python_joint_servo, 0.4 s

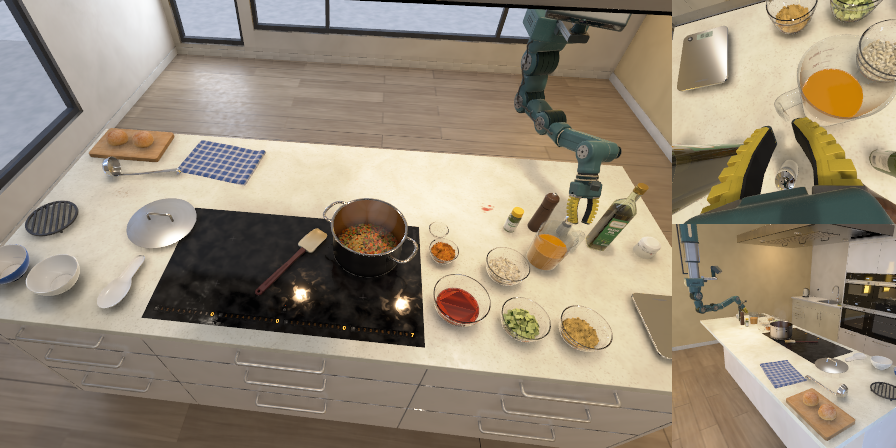R joints -18 13 64 34 -7 -76 11, 607 106 1041, 58 7 -81, 12 -99 0, 25. Torso joints 345. Base. Camera 1558 -604 1985, -66 -8 -75, -13 99 1
arm.servo_j([-0.315, 0.230, 1.118, 0.592, -0.122, -1.326, 0.191])
arm.gripper.move(0.025)
torso.move(0.345)
base.move(0.000, 0.000, 0.000)

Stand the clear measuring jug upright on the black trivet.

arm.servo_j([-0.313, 0.275, 1.015, 0.544, -0.129, -1.223, 0.211])
arm.gripper.move(0.024)
